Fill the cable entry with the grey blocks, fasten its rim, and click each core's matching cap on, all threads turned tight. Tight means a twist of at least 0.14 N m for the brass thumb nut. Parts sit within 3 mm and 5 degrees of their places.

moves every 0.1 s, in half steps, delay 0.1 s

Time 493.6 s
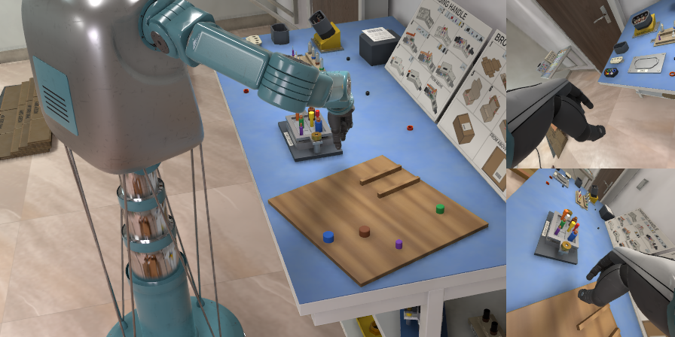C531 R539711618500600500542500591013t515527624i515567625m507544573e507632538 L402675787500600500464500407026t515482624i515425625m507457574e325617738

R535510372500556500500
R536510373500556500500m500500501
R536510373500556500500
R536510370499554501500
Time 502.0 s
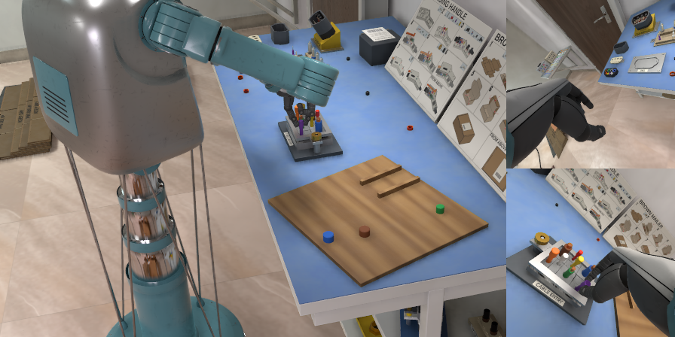C531 R516717659501600500598499518002t515534624i516558626m507544566e521656589 L402675787500600500464500407026t515482624i515425625m507457574e325617738

R500502500t500503499i500497499
R501500501t500499500i500499500
Ri500501500
R500498500t500499500i500502500
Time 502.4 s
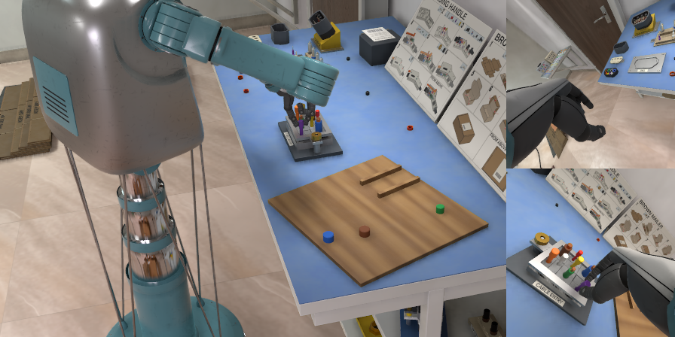C531 R516717660500600500598500517004t515532624i516559626m507544566e521656589 L402676787500600500464500407026t515482624i515425625m507457574e325617738

R500488500t500498500i500503500
R501478499t500497500i499503500
R501474499t500492500i499509500m500500502
R503474497t500494500i499507500
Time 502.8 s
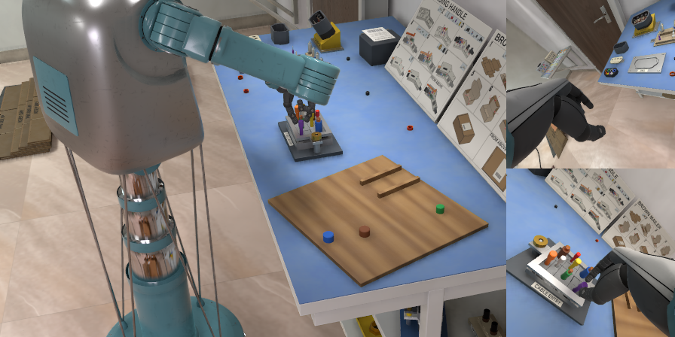C531 R516714659500600500598500517008t515530624i515562626m507544566e521655589 L402676787500600500464500407026t515482624i515425625m507457574e325617738

R515474484499502501500t500496500
R530476465499504501500i500502500m500500502e509470459
R554488432500508500500e505462425
R577502406500512500500m499500502e497460398
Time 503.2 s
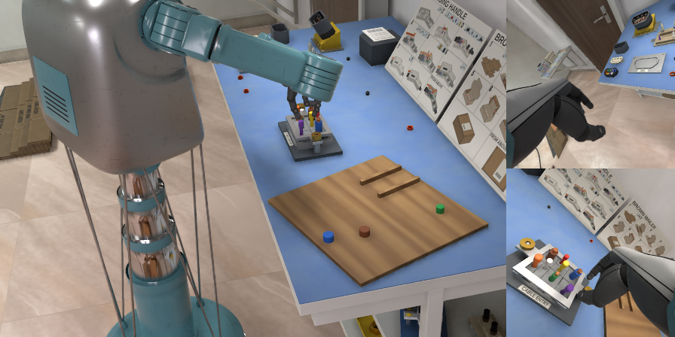C531 R521708654500600500599500515016t515525624i515568626m507544568e523651584 L402675787500600500464500407026t515482624i515425625m507457574e325617738

R586510393500516500500m499500502e486460392
R589512390500520500500m500500502e480458400
R591512389500522500500m500500502
R591514389500522500500m500500502
